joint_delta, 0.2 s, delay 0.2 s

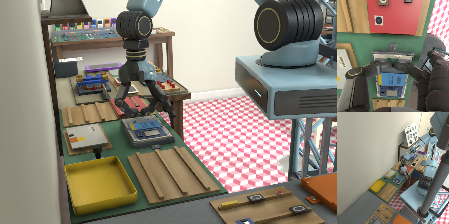R joints 67 44 59 137 -69 39 -147, 475 -120 38, 0 0 -100, -97 -24 0, 5, tips 0 -15 158, 30 98 175, 0 13 161, -30 99 175. Torso joints 477. Base. Camera 428 1025 442, -4 -94 -33, -100 5 -4

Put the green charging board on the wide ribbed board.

R510492513501516505487495t500521485i500496502m500467475r500498501 B500500500
